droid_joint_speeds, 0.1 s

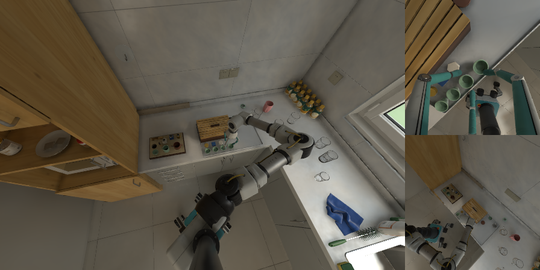R joints 65 113 -85 109 -86 68 15, 254 -567 85, 0 1 -100, -94 35 0, 61, tips 0 -37 200, 32 18 200, -32 18 200. Torso joints 364. Base. Head -46 59. Camera 46 -61 1074, 36 -37 -86, -72 -70 0

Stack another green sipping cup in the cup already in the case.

[-0.03, 0.04, -0.08, -0.07, 0.04, -0.11, -0.13, 0.65, 0.000, 0.000, 0.000, 0.000, 0.000, 0.000, 0.000, 0.000, 0.000, -0.009, 0.000, 0.000, 0.00, 0.00, 0.00]
